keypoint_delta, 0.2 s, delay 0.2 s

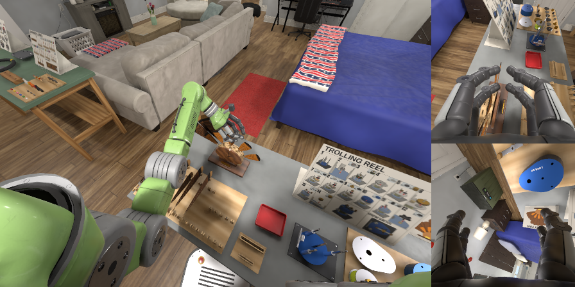R 771 528 -89, 64 77 -2, -50 43 75, 126, tips 18 -74 147, 18 74 147, -18 74 147, -18 -74 147. L 98 534 458, 71 64 -28, -34 -3 -94, 10, tips 18 13 146, 18 -13 146, -18 -13 146, -18 12 146. Base. Head 12 52. Camera 804, 0 79 62, 100 0 0

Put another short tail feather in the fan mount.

R499499500500500500500500500t500500500i500500500m500500500r500500500 L424496464498518528484523540t500500500i500500500m500499500r500500500 B500500500 E500500
